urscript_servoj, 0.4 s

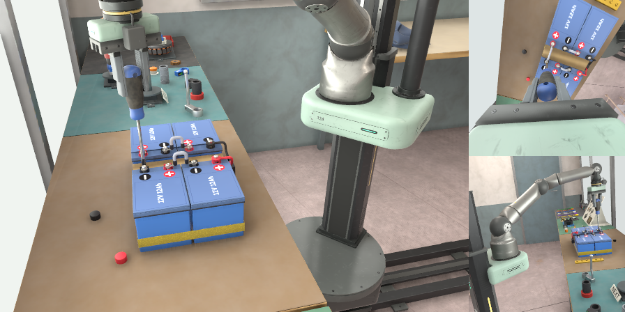R joints -13 62 -79 56 -119 -98 65, 663 -171 1052, 0 0 -100, -96 29 0, 31. Torso joints 484. Camera 1133 392 1312, -70 -51 -50, -58 81 -1
servoj([-0.2278, 1.0754, -1.3833, 0.9712, -2.0816, -1.7075, 1.1354])
rq_move(182)
set_torso([0.484])

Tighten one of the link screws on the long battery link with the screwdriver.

servoj([-0.2114, 1.0208, -1.2637, 0.9690, -2.1877, -1.6508, 0.2243])
rq_move(253)
